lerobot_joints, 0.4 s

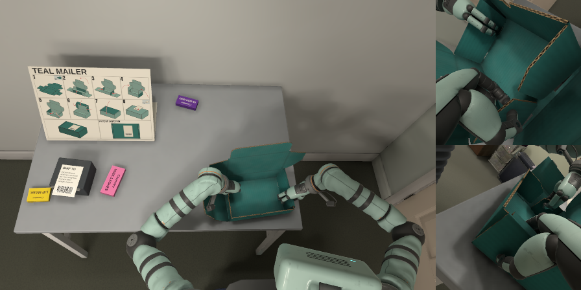R joints 59 55 -47 103 119 -78 -24, 475 -118 813, -1 3 -100, -8 100 3, 13, tips 13 35 102, 18 61 105, 4 62 105. L joints 51 43 -32 109 94 -93 -1, 505 110 820, 16 11 -98, -16 98 9, 0, tips 14 -31 91, 16 -42 92, 5 -38 52. Torso joints 169. Base. Camera 79 243 1974, 47 -8 -88, -3 -100 7
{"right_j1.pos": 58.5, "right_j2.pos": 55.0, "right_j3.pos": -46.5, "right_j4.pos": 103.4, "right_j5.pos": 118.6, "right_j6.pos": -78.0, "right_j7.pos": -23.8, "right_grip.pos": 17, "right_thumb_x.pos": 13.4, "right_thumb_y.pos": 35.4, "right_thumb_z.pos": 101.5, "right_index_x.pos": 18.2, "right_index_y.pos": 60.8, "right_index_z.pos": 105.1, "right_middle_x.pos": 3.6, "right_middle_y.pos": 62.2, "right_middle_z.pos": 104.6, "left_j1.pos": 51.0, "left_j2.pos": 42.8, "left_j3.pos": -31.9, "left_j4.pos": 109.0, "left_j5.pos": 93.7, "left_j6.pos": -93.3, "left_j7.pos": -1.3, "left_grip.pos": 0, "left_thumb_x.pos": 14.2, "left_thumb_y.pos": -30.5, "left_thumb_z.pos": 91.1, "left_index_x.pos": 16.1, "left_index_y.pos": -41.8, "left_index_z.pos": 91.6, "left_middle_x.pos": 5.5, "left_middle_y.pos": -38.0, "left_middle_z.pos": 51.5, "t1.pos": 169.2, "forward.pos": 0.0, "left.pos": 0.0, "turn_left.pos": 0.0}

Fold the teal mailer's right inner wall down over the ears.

{"right_j1.pos": 58.1, "right_j2.pos": 54.9, "right_j3.pos": -46.4, "right_j4.pos": 103.2, "right_j5.pos": 118.5, "right_j6.pos": -77.9, "right_j7.pos": -24.4, "right_grip.pos": 0, "right_thumb_x.pos": 16.4, "right_thumb_y.pos": 57.5, "right_thumb_z.pos": 90.5, "right_index_x.pos": 17.3, "right_index_y.pos": 39.8, "right_index_z.pos": 98.0, "right_middle_x.pos": 3.2, "right_middle_y.pos": 53.6, "right_middle_z.pos": 101.6, "left_j1.pos": 50.9, "left_j2.pos": 42.6, "left_j3.pos": -32.0, "left_j4.pos": 108.5, "left_j5.pos": 93.6, "left_j6.pos": -93.3, "left_j7.pos": -1.7, "left_grip.pos": 0, "left_thumb_x.pos": 18.0, "left_thumb_y.pos": -51.6, "left_thumb_z.pos": 76.1, "left_index_x.pos": 21.1, "left_index_y.pos": -23.8, "left_index_z.pos": 75.7, "left_middle_x.pos": 5.4, "left_middle_y.pos": -37.8, "left_middle_z.pos": 52.9, "t1.pos": 169.0, "forward.pos": 0.0, "left.pos": 0.0, "turn_left.pos": 0.0}
